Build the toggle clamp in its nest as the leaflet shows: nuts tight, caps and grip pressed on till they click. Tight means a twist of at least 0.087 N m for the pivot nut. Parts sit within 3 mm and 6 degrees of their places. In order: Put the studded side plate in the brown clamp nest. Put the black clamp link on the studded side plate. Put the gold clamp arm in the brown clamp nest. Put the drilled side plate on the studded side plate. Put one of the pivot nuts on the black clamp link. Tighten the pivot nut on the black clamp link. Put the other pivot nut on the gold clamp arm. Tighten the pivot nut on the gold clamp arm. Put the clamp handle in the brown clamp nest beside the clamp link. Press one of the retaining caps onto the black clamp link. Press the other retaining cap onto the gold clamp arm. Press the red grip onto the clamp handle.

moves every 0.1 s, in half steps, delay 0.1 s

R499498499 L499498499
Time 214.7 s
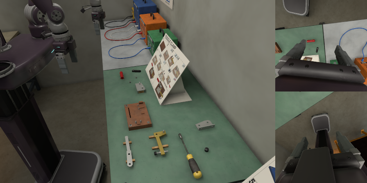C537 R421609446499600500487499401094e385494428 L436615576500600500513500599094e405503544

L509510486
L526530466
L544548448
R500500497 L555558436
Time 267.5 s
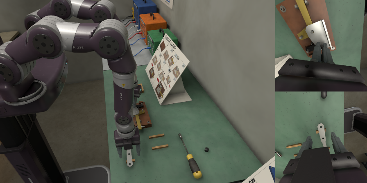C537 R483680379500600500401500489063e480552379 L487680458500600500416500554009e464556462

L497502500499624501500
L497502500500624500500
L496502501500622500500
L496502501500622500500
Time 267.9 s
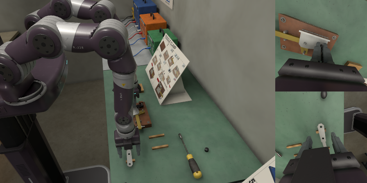C537 R483680379500600500401500489063e480552379 L487680457500600500490500599009e464556462

L496502501500622500500
L496502501500624500500
L496502501500624500500
L497502503500622500500
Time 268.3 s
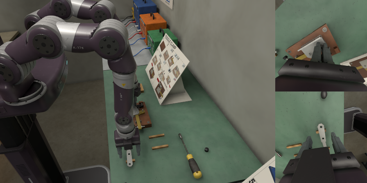C537 R483680379500600501401500489063e480552379 L487680457500600500571500570009e464556462

L497502503500622500500
L497502503500622500500
L497502503500622500500
L497502503500622500500
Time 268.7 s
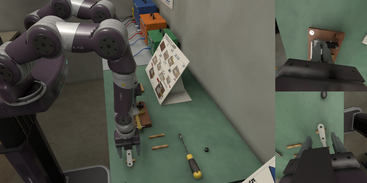C537 R482680379500600501401500489063e480552379 L487680457500600500599500489009e464556462

L497502503500622500500
L497502503500624500500
L499502501500624500500
L499502501500614500500
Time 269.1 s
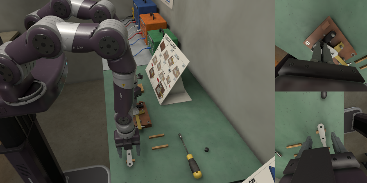C537 R482680379500600500401500489063e480552379 L487680457500600500554500416009e464556462

L499502501500574500500
hold
L499502501500506500500
hold
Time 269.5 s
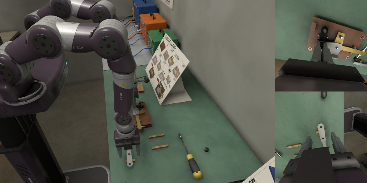C537 R482680379500600500401500489063e480552379 L487680457500600500525500403009e464556462

hold
L499498501
hold
hold
hold
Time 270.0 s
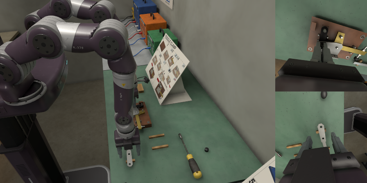C537 R483680379500600500401500489063e480552379 L487680457500600500524500403009e464556462

L499498501500500500510
L499498501500500500506
L499498501500496500500
L497498500500460500500
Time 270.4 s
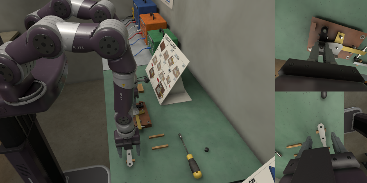C537 R483680379500600500401500489063e480552379 L487680457500600500525500403019e464556462

L497498500500416500500
L499498501500388500500
L499498501500382500500
L497498503500380500500
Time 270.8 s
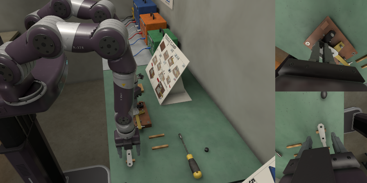C537 R483680379500600500401500489063e480552379 L487680457500600500583500444015e464556462

L496498501500382500500
L497498500500382500500
L500498500500380500500
L499498501500380500500
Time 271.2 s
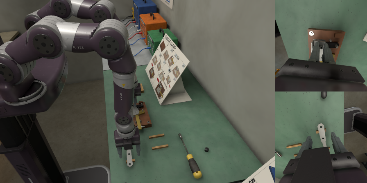C537 R483680379500600500401500489063e480552379 L487680457500600500596500528015e464556462

L499498501501382501500
L499498501501382501500
L499500501500380500500
L496500501500380500500
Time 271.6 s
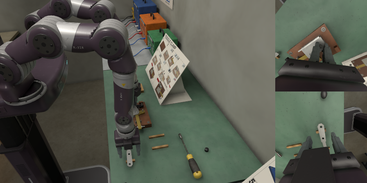C537 R483680379500600500401500489063e480552379 L487680458500600500541500591015e464556462

L497498500500380500500
L497498500500380500500
L497498500500380500500
L499498501500380500500
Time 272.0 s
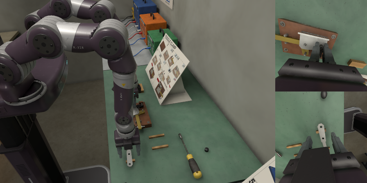C537 R483680379500600500401500489063e480552379 L487680457500600500456500590015e464556462

L499498501500382500500
L499500501500378500500
L497500500500380500500
L497498500501380499500
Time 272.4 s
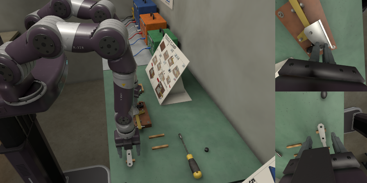C537 R483680379500600500401500489063e480552379 L487680457499600500403500524015e464556462

L496498501501382499500
L499498501500382500500
L499498501500384500500
L499498501500420500500
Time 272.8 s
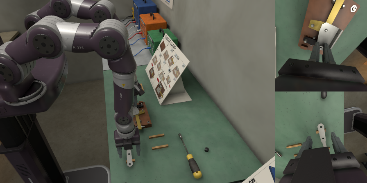C537 R483680379500600500401500489063e480552379 L487680457500600500419500442015e464556462

L499498501500466500500
L499498501
hold
hold
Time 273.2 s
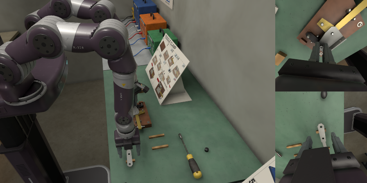C537 R483680379500600500401500489063e480552379 L487680458500600500429500430015e464556462

hold
L497500500500500500485
hold
hold
hold
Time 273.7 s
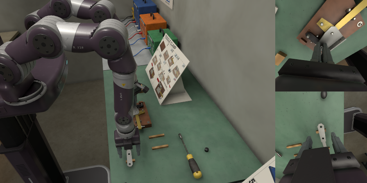C537 R482680379500600500401500489063e480552379 L487680457500600500429500430009e464556462

L499498501500518500500
L497498500500564500500
L497498500499602499500
L497498500499618499500
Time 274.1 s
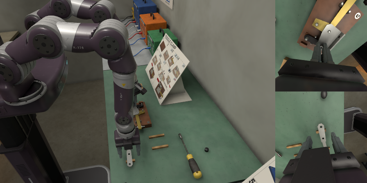C537 R483680379500600500401500489063e480552379 L487680457500600500403500474009e464556462

L497498500500620500500
L497498500500620500500
L497498500500620500500
L497498500500618500500
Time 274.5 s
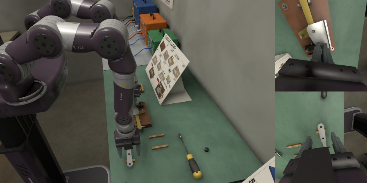C537 R483680379500600500401500489063e480552379 L487680457500600500412500548009e463556462

L497500500500620500500
L497500500500618500500
L496498501500618500500
L496498501500618500500
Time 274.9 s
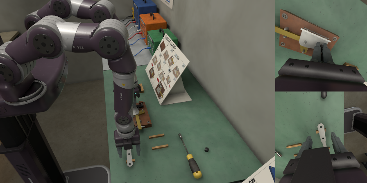C537 R483680379500600500401500489063e480552379 L487680457501600500491500600009e463556462

L496498501501620501500
L496498501501622501500
L496498501500618500500
L496500501500618500500
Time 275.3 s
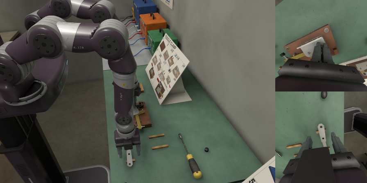C537 R483680379500600500401500489063e480552379 L487680457500600500563500578009e463556462

L496500501500620500500
L496498501500620500500
L496498501500620500500
Re499500501 L496498501500620500500e507500499
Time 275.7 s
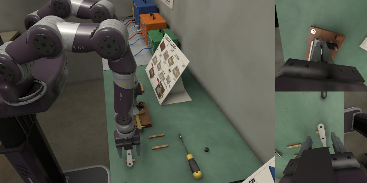C537 R483680379500600500401500489063e480552379 L487680457500600500600500502009e463556462

L496498501500620500500
L496498501500620500500
L499498501500620500500
L499498501500620500500
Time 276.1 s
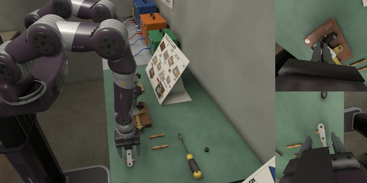C537 R483680379500600500401500489063e480552379 L487680457500600500565500424009e464556461

L497498500500600500500
L497498500500556500500
L497498500500520500500
hold
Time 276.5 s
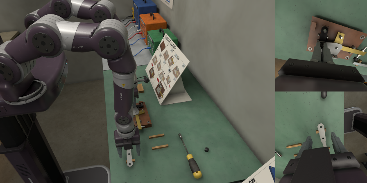C537 R483680379500600500401500489063e480552379 L487680457500600500524500403009e464556461

hold
L499498501500498500510
L499498501500498500506
hold
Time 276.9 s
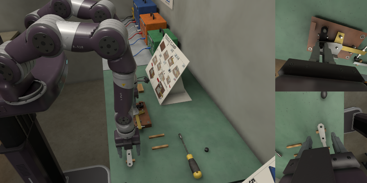C537 R482680379500600500401500489063e480552379 L487680457500600500525500403015e464556461

hold
L497500500499482499500
L497498500499438499500
L499498501500400500500
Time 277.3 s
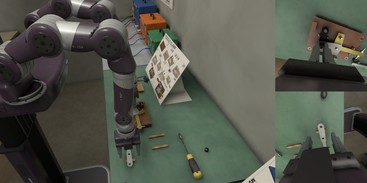C537 R483680379500600500401500489063e480552379 L487680457501600500543500410015e464556461

L497498503500384500500
L497498503500380500500
L499498501500380500500
L499498501500380500500
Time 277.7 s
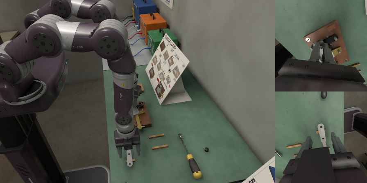C537 R483680379500600500401500489063e480552379 L487680457500600500596500473015e464556462

L497500500500380500500
L497498500500380500500
L497498500500382500500
L499498501499380499500
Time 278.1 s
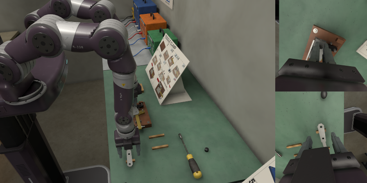C537 R483680379500600500401500489063e480552379 L486680457500600500582500557015e464556461

L499498501499380499500
L499498501499380501500
L499498501499382501500
L499498501500380500500
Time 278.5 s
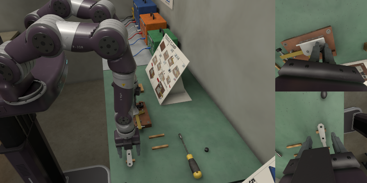C537 R483680379500600500401500489063e480552379 L487680457500600500509500600015e464556462

L497498500500382500500
L497498500500380500500
L497500500499380499500
L499500501499382499500
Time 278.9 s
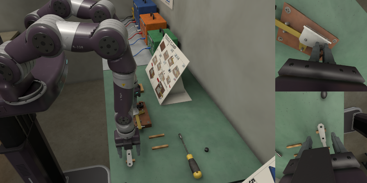C537 R483680379500600500401500489063e480552379 L487680457500600500430500571015e464556462

L499498501500380500500
L499498501500380500500
L497498500500380500500
L497498500500380500500
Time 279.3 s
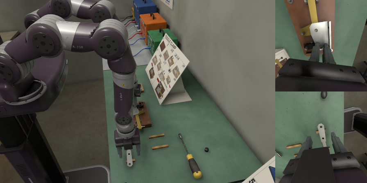C537 R483680379500600500401500489063e480552379 L487680457500600500400500491015e464556462

L499498501499382499500
L499498501499400499500
L499498501500444500500
L497500500500482500500
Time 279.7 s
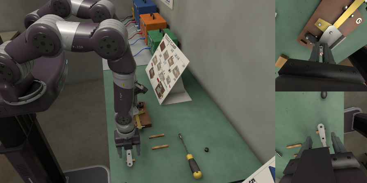C537 R483680379500600500401500489063e480552379 L487680457500600500428500431015e464556462

L497500500
hold
hold
L499498501500500500485
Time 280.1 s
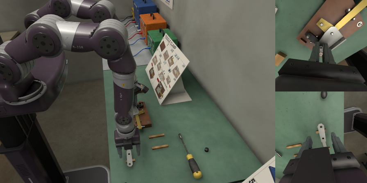C537 R483680379500600500401500489063e480552379 L487680457500600500428500430015e464556462

hold
hold
hold
L497498500500520500500
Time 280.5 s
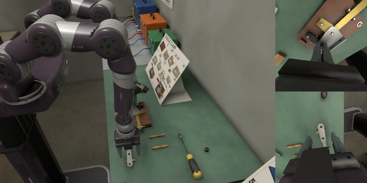C537 R483680379500600500401500489063e480552379 L487680457500600500429500430009e464556462

L497498500500564500500
L497498503500600500500
L497498503500616500500
L497498503500620500500
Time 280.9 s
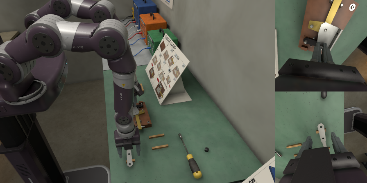C537 R483680379500600500401500489063e480552379 L487680457500600500401500485009e463556462

L497498500500620500500
L497498500500620500500
L497498500500620500500
L497498500500618500500
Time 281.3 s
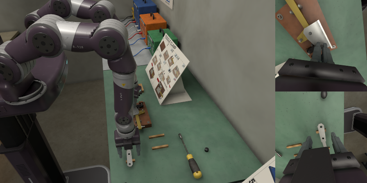C537 R483680379500600500401500489063e480552379 L487680457500600500425500566009e463556462

L497498500500620500500
L496498501500620500500
L496498501500620500500
L496498501500618500500
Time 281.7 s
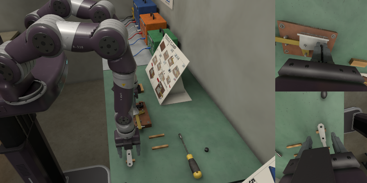C537 R483680379500600500401500489063e480552379 L487680457500600500503500600009e463556462

L496498501500618500500
L496498501500618500500
L496498501500620500500
L497498503500620500500
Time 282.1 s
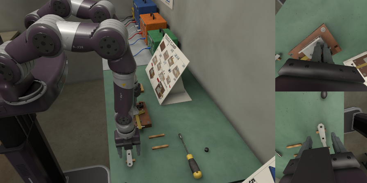C537 R483680379500600500401500489063e480552379 L487680457500600500579500562009e463556462

L497498503500618500500
L497498500500620500500
L497498500500620500500
L497498503500620500500
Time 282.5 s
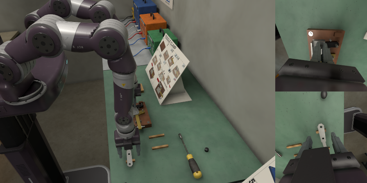C537 R483680379500600500401500489063e480552379 L487680457500600500598500479009e463556462

L497498503500618500500
L497498500500620500500
L497498500500620500500
L497498503500600500500
